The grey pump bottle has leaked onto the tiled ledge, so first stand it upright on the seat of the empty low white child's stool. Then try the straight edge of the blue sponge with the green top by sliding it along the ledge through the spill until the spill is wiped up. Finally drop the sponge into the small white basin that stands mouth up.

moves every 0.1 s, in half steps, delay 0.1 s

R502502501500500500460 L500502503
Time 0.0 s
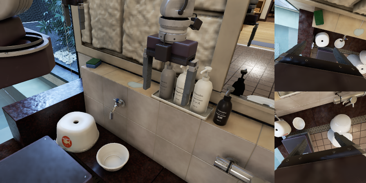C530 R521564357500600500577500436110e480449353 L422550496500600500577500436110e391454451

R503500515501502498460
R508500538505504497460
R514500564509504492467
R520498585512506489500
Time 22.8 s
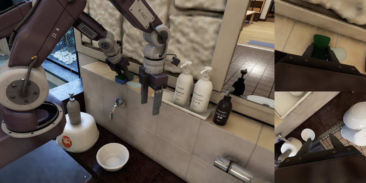C530 R515600391500600500548500412070e470495368 L490612479530585543582500442048e420520432

L520506488
L520504488
L520506488
L520506488
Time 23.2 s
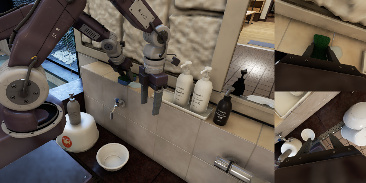C530 R515600391500600500548500412070e470495368 L493612477530585543582500442048e421522430

L520504488
L520506488
L520506488
L520504488
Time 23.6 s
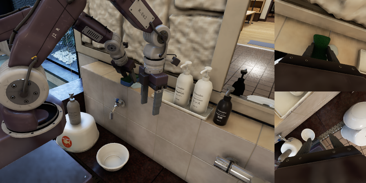C530 R515600391500600500548500412070e470495368 L497612474530585543582500442048e423525429

L517506488
L520506488
L520504488
L520504488
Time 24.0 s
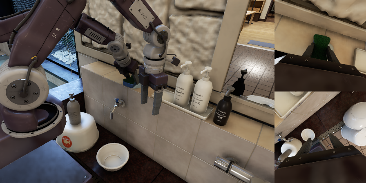C530 R515600391500600500548500412070e470495368 L501612470530585543582500442048e425527427

L520506488
L520506488
L520506488
L520504488
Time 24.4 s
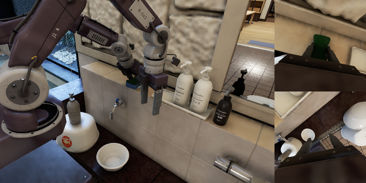C530 R515600391500600500548500412070e470495368 L505612467530585543582500442048e427532425

L520506488
L520506488
L520506488
L522504490
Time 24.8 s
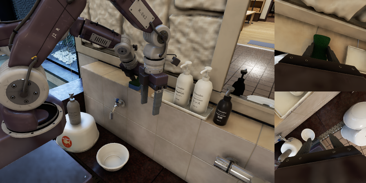C530 R515600391500600500548500412070e470495368 L508612464530585543582500442048e429537423

L522504490
L518506491
L501506506500502500500
L481506523
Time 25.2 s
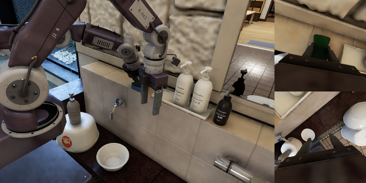C530 R515600391500600500548500412070e470495368 L511612462530585543581500442048e430540422

L465504539497502500500
L454504545497502500500
L452504548499502502500
L453504547502502501500
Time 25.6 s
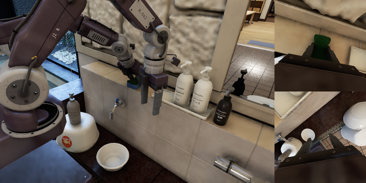C530 R515600391500600500548500412070e470495368 L503612469531585542580500440048e427531425

L452504546500504500500
L454504542499506502500
L466498531499510502500
L479490519499516502500
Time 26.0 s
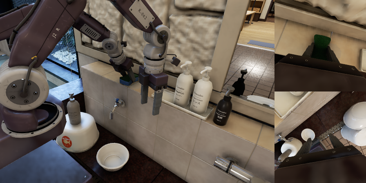C530 R515600391500600500548500412070e470495368 L493611478533585540577500436047e420521432

L485486511500520500500
L491484508502522501500
L491484508502522501500
L491484508500522500500
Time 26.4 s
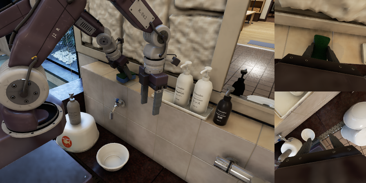C530 R515600391500600500548500412070e470495368 L490608479539585535566501425047e416516434

L488484508499520502500
L489484507499520502500
L489486507499520502500
L492490506500518500500
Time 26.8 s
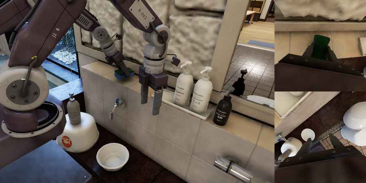C530 R515600391500600500548500412070e470495368 L488604480542586529556500417047e413513436

L496496505500512500500
L500500503
hold
hold
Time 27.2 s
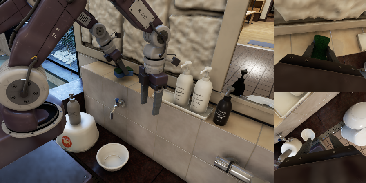C530 R515600391500600500548500412070e470495368 L487603481544586526550500413047e411511437

L498502480499504502500
L497504453499508502500
L496502427499512502500
L493504408497516503500
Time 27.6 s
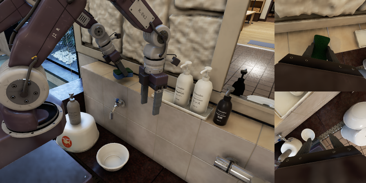C530 R515600391500600500548500412070e470495368 L487603474545586524547500412047e411509435

L492508397496520505500
L490516390496522505500
L487528390499522504500
L486542395497522503500
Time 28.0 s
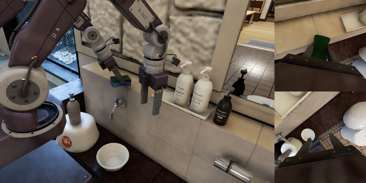C530 R515600391500600500548500412070e470495368 L485605452546587517534501406047e410504427

L484558403497520503500
L482572415497518503500
L484580432497514500500
L484582450498510499500
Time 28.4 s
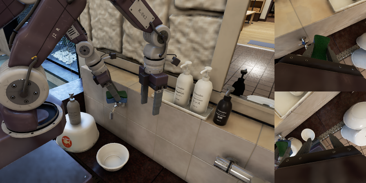C530 R515600391500600500548500412070e470495368 L481619432546588510520500402047e415507419

L482588462500508497500
L480598471500508497500
L482606475500506497500
L484610479500506497500
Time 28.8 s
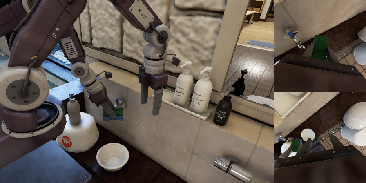C530 R515600391500600500548500412070e470495368 L477637425548588508515501401047e422516417

L486610483
L486610486498504499500
L489612488
L492612491500502497500
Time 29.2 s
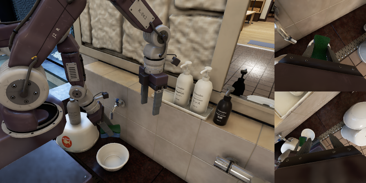C530 R515600391500600500548500412070e470495368 L474660421549587506512500401047e430536416

L494606495
L497592497500502500500
L498574499
L500554500
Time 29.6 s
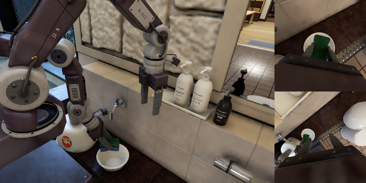C530 R515600391500600500548500412070e470495368 L473682420549587506510501401047e432561416

L502532501
L502514501
hold
L499502502
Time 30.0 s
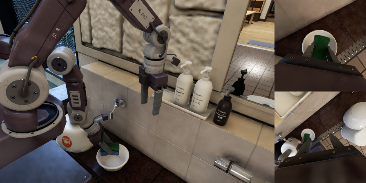C530 R515600391500600500548500412070e470495368 L473686420550587506510500401047e431565416

hold
L502512501
L506528502
L509546502
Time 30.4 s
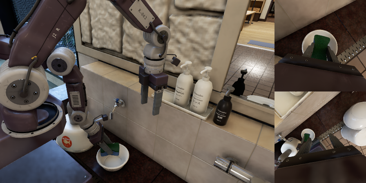C530 R515600391500600500548500412070e470495368 L474688420550587506510500401047e431566416

L512558502
L510558501
L507550501
L506534499
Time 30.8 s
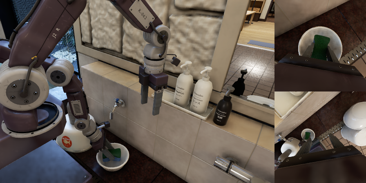C530 R515600391500600500548500412070e470495368 L476699420549587506510500401047e428577415

L503516500
hold
L502502501
hold
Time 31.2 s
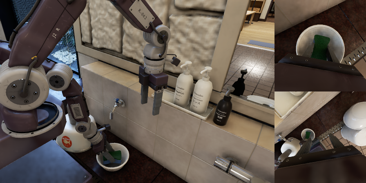C530 R515600391500600500548500412070e470495368 L476702420549587506510500401047e426582415

hold
L499502502500500500533
hold
L502502501
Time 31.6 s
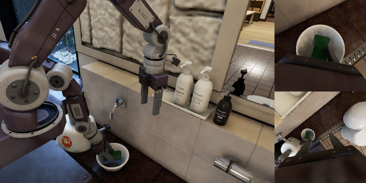C530 R515600391500600500548500412070e470495368 L476702420549587506510501401062e426582415

hold
hold
hold
L497492500
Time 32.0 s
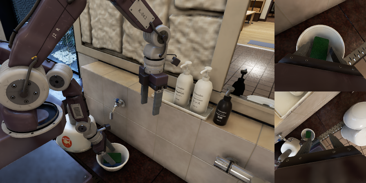C530 R515600391500600500548500412070e470495368 L476702420550587506510501401080e426582415

L494470501
L491446498
L488426498
L486418498
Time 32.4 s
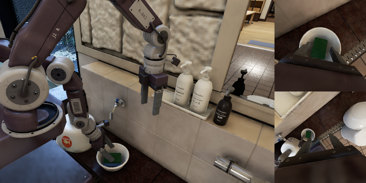C530 R515600391500600500548500412070e470495368 L475693420550587506510501401080e429575415

L484418500
L487432500
L492452501
L494472501
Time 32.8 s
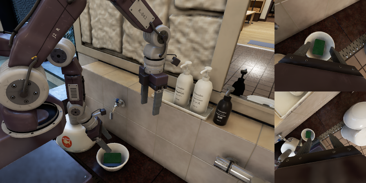C530 R515600391500600500548500412070e470495368 L472677420550587506510501401080e432557416

hold
L500500500
L502502501
hold
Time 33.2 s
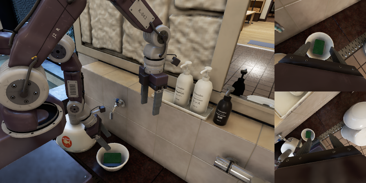C530 R515600391500600500548500412070e470495368 L471674419550587506510501401080e432553416

hold
hold
hold
hold
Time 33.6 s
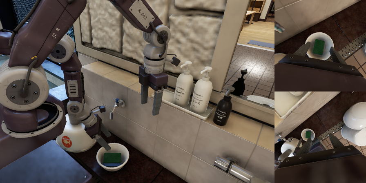C530 R515600391500600500548500412070e470495368 L471674420550587506510501401080e432553416

hold
hold
hold
hold
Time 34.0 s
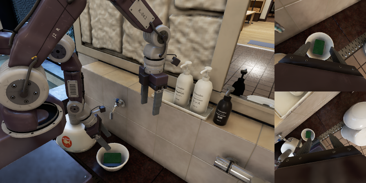C530 R515600391500600500548500412070e470495368 L471674420550587506510501401080e432553416

hold
hold
hold
hold
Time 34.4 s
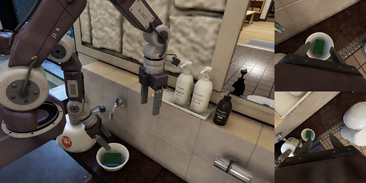C530 R515600391500600500548500412070e470495368 L471674420550587506510501401080e432553416

done
